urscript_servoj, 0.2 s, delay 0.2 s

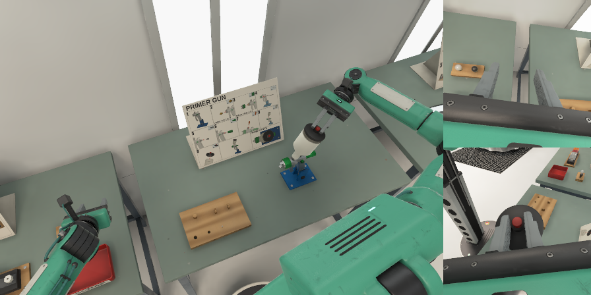R joints 36 78 -39 91 150 -96 74, 459 -417 353, -25 91 -34, 93 32 18, 21. L joints 113 71 -124 122 47 -39 -122, 616 323 338, 74 -20 -64, -27 -96 0, 53. Torso joints 817. Base. Camera 114 189 1180, 46 -29 -84, -55 -84 -1
servoj([0.6236, 1.3615, -0.6893, 1.5830, 2.6156, -1.6669, 1.2870]) # right
rq_move(206) # right
servoj([1.9751, 1.2396, -2.1677, 2.1337, 0.8288, -0.6834, -2.1241]) # left
rq_move(132) # left
set_torso([0.817])
set_base([0.000, 0.000, 0.0000])

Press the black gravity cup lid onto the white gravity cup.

servoj([0.6190, 1.3624, -0.6901, 1.5918, 2.6161, -1.6564, 1.2860]) # right
rq_move(255) # right
set_base([0.000, 0.000, 0.0001])
